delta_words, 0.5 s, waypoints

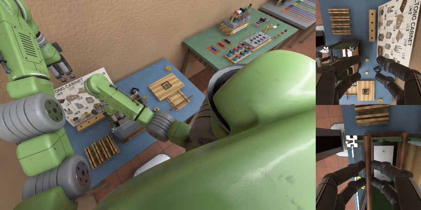R -220 651 272, 10 98 -14, -55 17 81, 7, tips 18 -12 146, 18 11 146, -18 11 147, -18 -12 147. L -404 420 381, 0 100 0, -55 0 83, 28, tips 19 22 146, 18 -22 147, -18 -22 147, -18 22 147. Base. Camera 1669, 0 88 47, 100 0 0

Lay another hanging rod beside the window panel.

R right 1 down 19 ccw 1 close 7t500508497i500489495m500487495r500512495 L right 0 tipaway 0 open 1t500500500i500500500m500500500r500500500 B500500500
